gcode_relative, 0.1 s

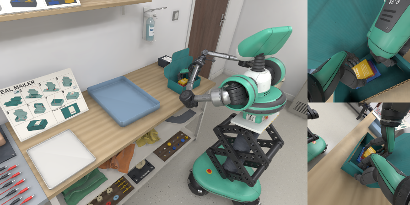R 559 -112 831, 0 -4 -100, -7 100 -4, 5, tips 15 36 124, 21 57 125, 4 57 125, -12 55 122, -27 55 109. L 580 4 841, -1 1 -100, -100 -1 1, 54, tips 15 -11 124, 21 -79 125, 4 -80 125, -13 -80 121, -27 -76 109. Base. Camera -244 1136 1643, 57 -55 -61, -66 -75 5

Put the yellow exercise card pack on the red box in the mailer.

T1 G91 G1 X0.0 Y0.0 Z0.0 A0.0 B0.0 C0.0 S0.0
T2 G91 G1 X0.0 Y0.0 Z0.0 A0.0 B0.0 C0.0 S51.4
T2 M100 (thumb) 0.0 4.2 0.0
T2 M100 (index) 0.0 -2.5 0.0
T2 M100 (middle) 0.0 -1.5 0.0
T2 M100 (ring) -0.1 -1.6 -0.6
